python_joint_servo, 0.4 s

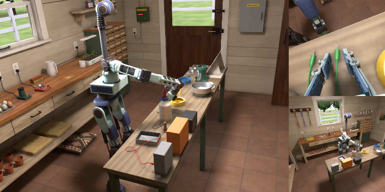R joints 21 94 65 81 121 -78 -121, 415 182 31, -53 10 -84, 16 99 1, 34. Torso joints 443. Base. Camera 1121 -1833 1078, -37 84 -40, 93 37 -7
arm.servo_j([0.373, 1.639, 1.130, 1.406, 2.114, -1.368, -2.116])
arm.gripper.move(0.034)
torso.move(0.443)
base.move(0.000, 0.000, 0.000)

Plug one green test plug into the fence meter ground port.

arm.servo_j([0.368, 1.650, 1.123, 1.396, 2.108, -1.361, -2.121])
